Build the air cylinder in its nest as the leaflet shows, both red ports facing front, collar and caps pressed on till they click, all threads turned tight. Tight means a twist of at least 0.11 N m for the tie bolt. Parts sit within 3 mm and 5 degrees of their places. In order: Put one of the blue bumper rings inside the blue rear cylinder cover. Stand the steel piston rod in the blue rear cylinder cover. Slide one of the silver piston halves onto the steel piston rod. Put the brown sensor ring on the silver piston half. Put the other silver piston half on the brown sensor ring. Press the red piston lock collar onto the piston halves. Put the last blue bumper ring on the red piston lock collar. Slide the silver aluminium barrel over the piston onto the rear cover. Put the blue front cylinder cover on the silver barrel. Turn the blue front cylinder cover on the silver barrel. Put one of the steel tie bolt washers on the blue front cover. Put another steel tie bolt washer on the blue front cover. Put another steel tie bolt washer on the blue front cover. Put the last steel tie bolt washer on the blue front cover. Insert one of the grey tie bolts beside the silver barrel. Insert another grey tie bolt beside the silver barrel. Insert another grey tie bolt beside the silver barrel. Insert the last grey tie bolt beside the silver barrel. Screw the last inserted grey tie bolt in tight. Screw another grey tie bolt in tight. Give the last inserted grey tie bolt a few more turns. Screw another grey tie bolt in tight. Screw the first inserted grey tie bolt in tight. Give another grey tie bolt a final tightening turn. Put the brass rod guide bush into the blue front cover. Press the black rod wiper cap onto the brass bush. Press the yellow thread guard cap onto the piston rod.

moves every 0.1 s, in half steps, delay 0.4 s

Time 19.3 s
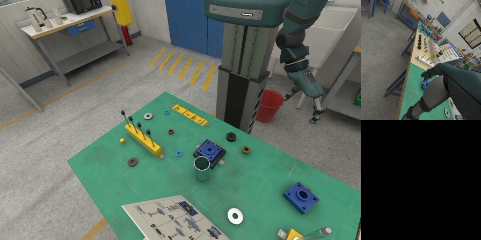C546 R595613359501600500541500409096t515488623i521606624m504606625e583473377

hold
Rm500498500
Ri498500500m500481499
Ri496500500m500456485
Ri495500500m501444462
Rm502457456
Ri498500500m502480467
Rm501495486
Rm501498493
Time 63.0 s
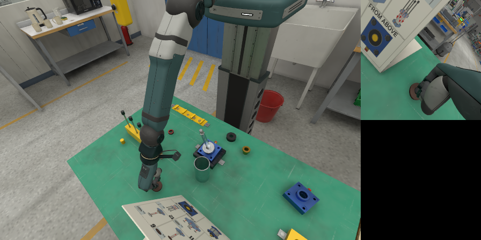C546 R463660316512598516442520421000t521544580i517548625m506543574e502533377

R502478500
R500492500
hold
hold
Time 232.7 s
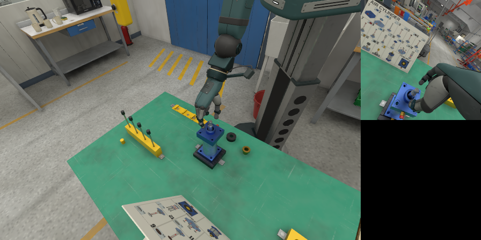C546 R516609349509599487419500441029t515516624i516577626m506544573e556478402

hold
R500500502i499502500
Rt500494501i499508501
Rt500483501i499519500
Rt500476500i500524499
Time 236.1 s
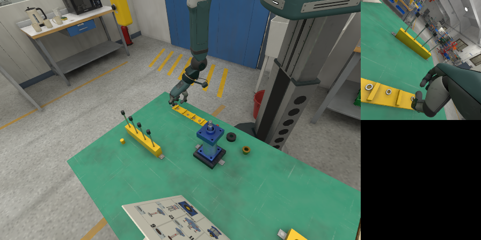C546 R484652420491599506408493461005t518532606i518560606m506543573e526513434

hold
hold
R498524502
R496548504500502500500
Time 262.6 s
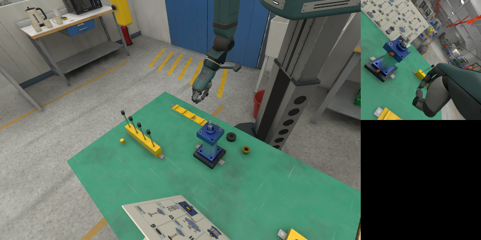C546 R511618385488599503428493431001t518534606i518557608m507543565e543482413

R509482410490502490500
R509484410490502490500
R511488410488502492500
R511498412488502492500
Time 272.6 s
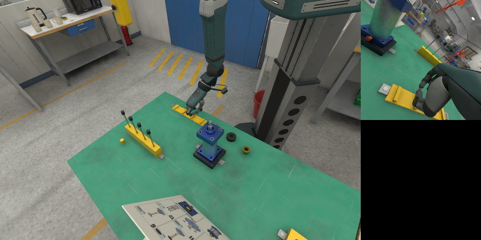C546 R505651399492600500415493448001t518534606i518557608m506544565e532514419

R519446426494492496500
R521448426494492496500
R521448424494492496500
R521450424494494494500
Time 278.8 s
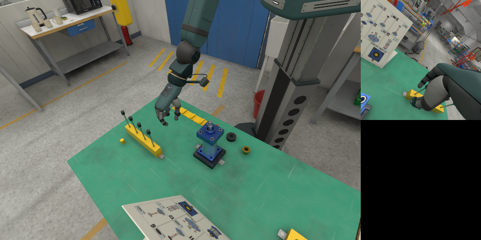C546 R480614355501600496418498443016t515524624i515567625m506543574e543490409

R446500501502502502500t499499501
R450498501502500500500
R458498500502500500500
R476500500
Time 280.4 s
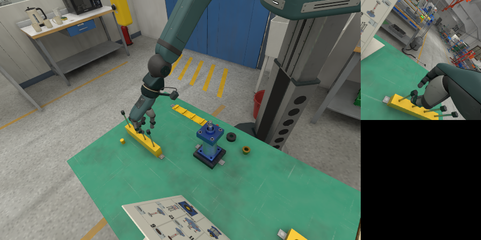C546 R458623354501600500417501444014t515526625i515567625m507544574e536513412

R500500502
R500500502500500500500
hold
Rt500507500i500495500
hold
Rt500507500i500495500
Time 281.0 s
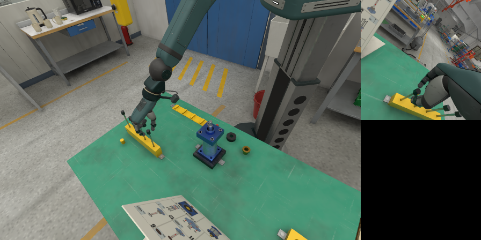C546 R458625355500600500417500445014t515526625i515567625m507544574e536516412

Rt500506500i500494500
Rt500506500i501495500
Rt500502499i500498499
R500500500t501505498i501495498m500500499
Rt501509497i501492497m500500497
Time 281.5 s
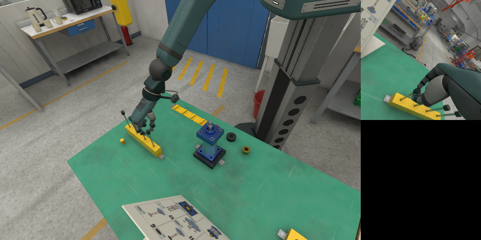C546 R458625355500600500417500445006t515532625i515563626m507544574e536516412

hold
Rm500500497
Rm500500497
Rm500500497
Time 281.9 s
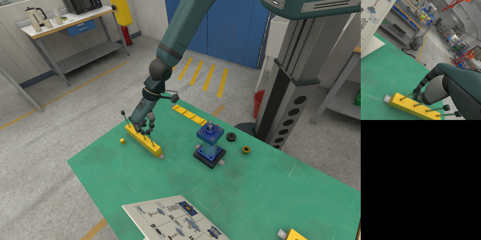C546 R458625355500600500417500445003t515534625i515561625m507544574e536516412

Rm500500497
R500496500
R500488500m500500497
R500474500
R500460500
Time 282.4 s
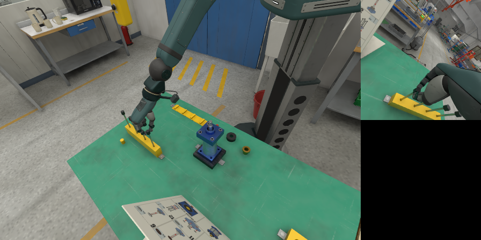C546 R458625355500600500417500445002t515535625i516560625m507544569e536516412

R500446500m500500497
R500436500
R506426500500498500500
R518412502
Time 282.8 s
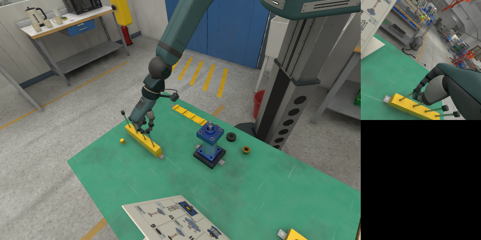C546 R458623355500600500417500445002t515535625i516560625m507544567e536514412

R534406502500496500500
R552406501
R570414501500494498500
R586428501502492498500
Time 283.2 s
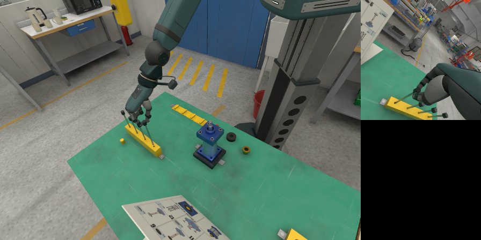C546 R458611354500600500417500444002t515535625i516560625m507544564e537501412

R598446503502490498500
R608464501502488498500
R612478501500488498500
R614488499500488498500
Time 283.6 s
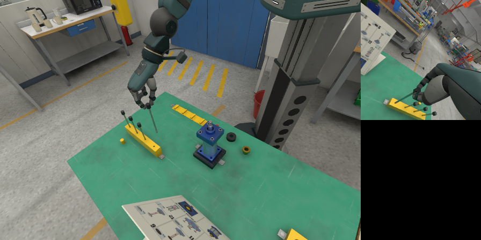C546 R469590355499600499419499442002t515535625i516560625m507544563e544479414

R614494499500486498500
R612496501502486498500
R592506501502488498500
R558524499500492498500
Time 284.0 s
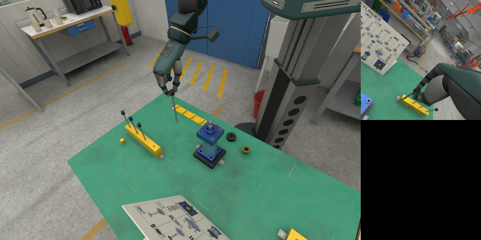C546 R491581356499600500424499435002t515535625i516560625m507544563e555462416

R528528496
hold
R504504498
hold
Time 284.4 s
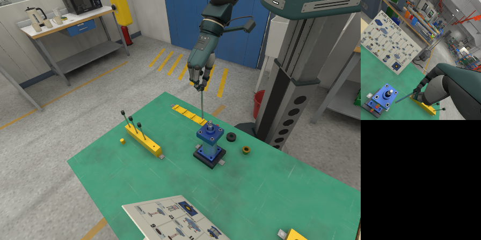C546 R513580357499600500430499428002t515535625i516560625m507544563e565454416

hold
R502504498500498500500
R504508498t502508497m500501499
R504508498
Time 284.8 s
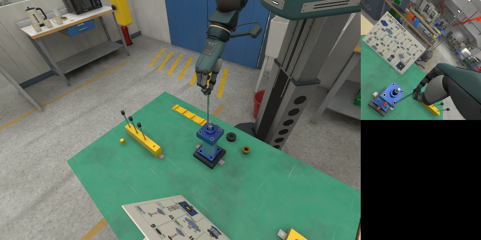C546 R516584357500600500431500427002t515535625i516560625m507544563e565456414

R502508500
R500508500
R500508500
R500506502
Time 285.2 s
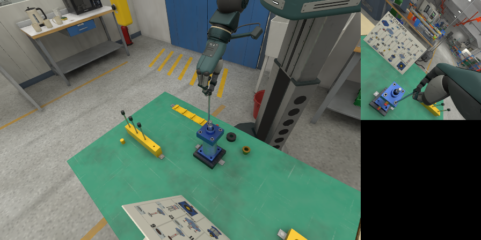C546 R517585357500600500432500427002t515535624i516560625m507544563e564456413

hold
hold
hold
R500494500
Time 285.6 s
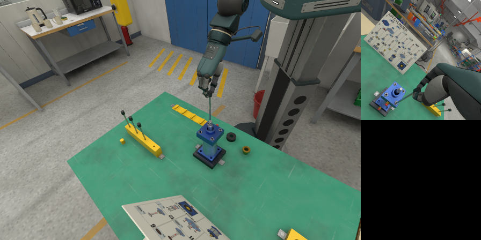C546 R517586356500600500432500427002t515536624i516560625m507545562e564457413

R502486500
R502488500
R500494502
hold
hold
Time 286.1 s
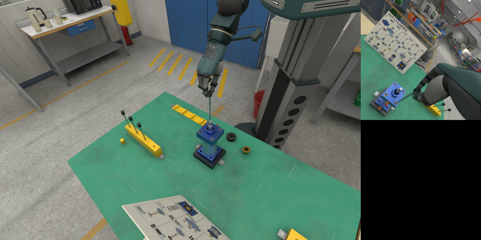C546 R517585356500600500432500427002t516536624i516560625m507545562e564457413

R496502498
R492504496
R492506496
R496508498
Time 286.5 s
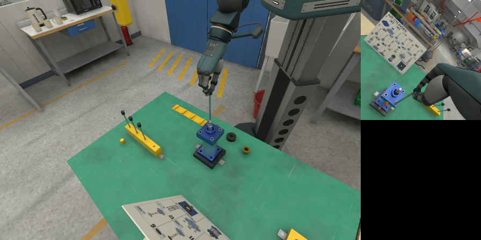C546 R517584357500600500432500427002t516536624i516560625m507545562e565456414

R498508500500500500500
R500506500
R500504500
R500504500
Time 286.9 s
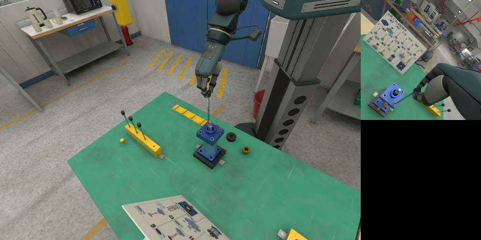C546 R516585356500600500432500427002t516536624i516560625m507545562e564457413

hold
hold
Rt501507499i501492498
hold
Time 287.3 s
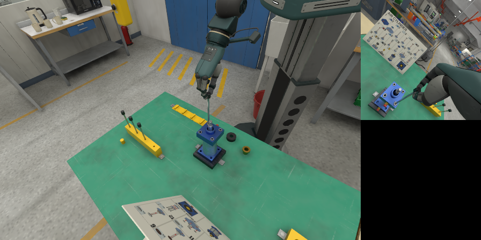C546 R516587356500600500432500427002t516536624i516560625m507545562e563458412

R502502502
R504510506
R506522508
R506534510
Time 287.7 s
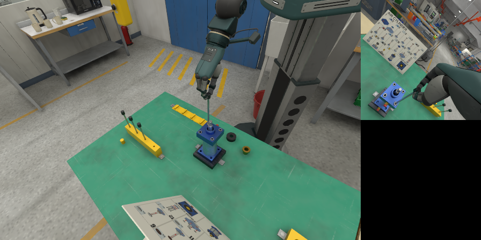C546 R516587356500600500432500427002t516536624i516560625m507545562e563459412

R506542510
R504552506
R500560502
R500562500
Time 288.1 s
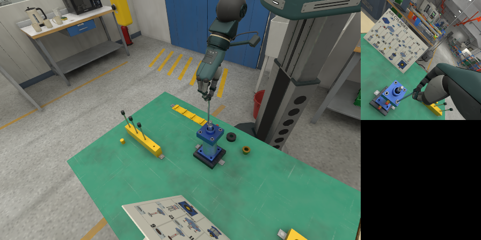C546 R516590357500600500432500427002t515535625i516560625m507545562e562460411

R500562502
R500558502
R500554502
R500540502
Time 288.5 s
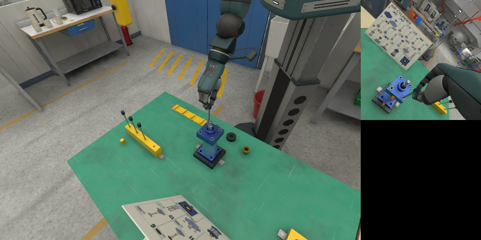C546 R517602358500600500432500427002t515535625i516560625m507545562e558467407

R500526502
R500516500
R502514502
hold
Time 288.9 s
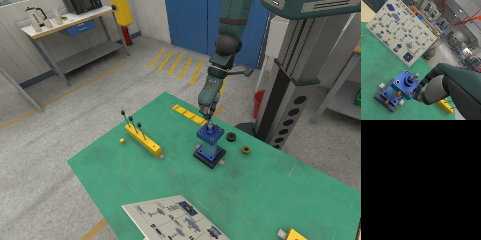C546 R517613358500600500432500427002t515535625i516560625m507545562e554478403

R500502500
hold
hold
Rt500506498i501494498
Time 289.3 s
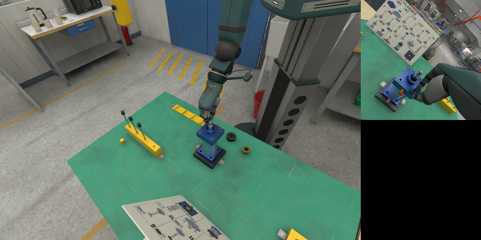C546 R517618358500600500432500427002t516535625i516560625m507545562e553482402

Rt500502499i500498499
Rt500499500i500501500
Rt500497500i499503500
Rt500495500i499505500
Rt500490500i500508500m500499505
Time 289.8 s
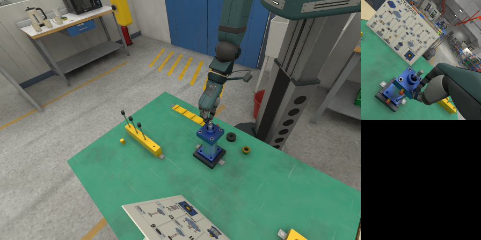C546 R517618358500600500432500427002t515535625i516560625m507545562e553482402

Rt500493500i500505500m500499504
Ri500502500m499499508
Rm499500506
Rm499501504
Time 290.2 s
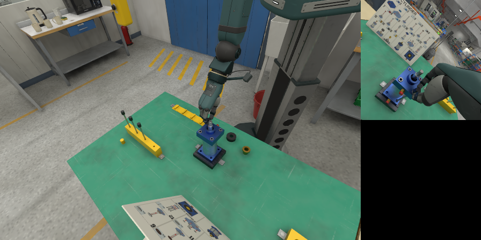C546 R517618358500600500432500427007t515533625i515563625m507545562e553482402

Rm500501503
Rt500501500m500500502
Rm500499503
Rm500500502
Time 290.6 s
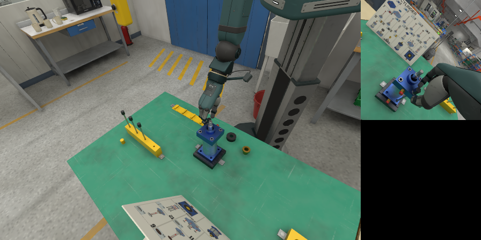C546 R517618358500600500432500427015t515526625i515568625m506543568e553482402

Rm500500502
R500496502
R500482500
R496464500500502500500
R480452504500504500500
R456450506500508500500
